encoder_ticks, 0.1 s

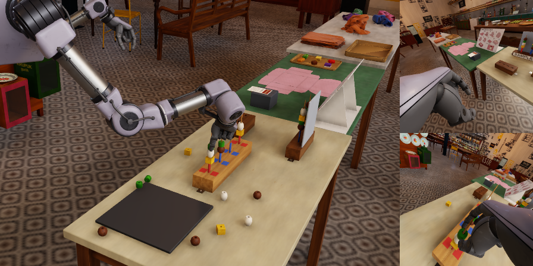R joints 29 14 75 47 -88 -41, 566 -273 158, -19 15 -97, 70 71 -3, 13, tips 14 28 124, 22 66 125, 5 45 63, -12 43 55, -28 40 51. L joints 18 40 108 46 -82 35, 549 400 333, 4 -37 -93, -97 -23 6, 18, tips 15 -24 124, 22 -69 126, 5 -44 74, -11 -40 66, -27 -38 59. Torso joints 590. Base. Camera -239 -1398 857, 50 75 -43, 85 -53 6
2378,2209,2897,2584,1048,1584,13,14,28,124,22,66,125,5,45,63,-12,43,55,-28,40,51,2254,2504,3279,2576,1112,2448,18,15,-24,124,22,-69,126,5,-44,74,-11,-40,66,-27,-38,59,590,0,0,2048

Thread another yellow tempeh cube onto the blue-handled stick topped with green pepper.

2377,2211,2910,2586,1041,1595,15,15,24,124,23,68,125,5,44,70,-12,41,62,-27,38,56,2254,2504,3279,2576,1112,2448,18,15,-23,124,22,-69,126,5,-44,74,-11,-40,66,-27,-38,59,590,0,0,2048
